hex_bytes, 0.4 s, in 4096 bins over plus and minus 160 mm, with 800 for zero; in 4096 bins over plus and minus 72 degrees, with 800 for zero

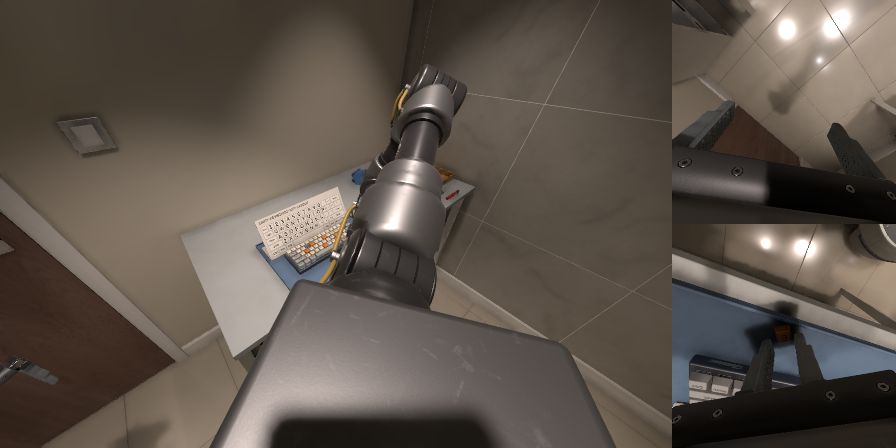R 70 592 559, -13 99 4, -29 0 -96, 25. L -567 500 86, 0 100 0, -28 0 -96, 110. Head -74 39. Camera 618, 0 63 77, 100 0 0

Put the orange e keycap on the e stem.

8067FA80D7FF801808E40800800800800800800000800800
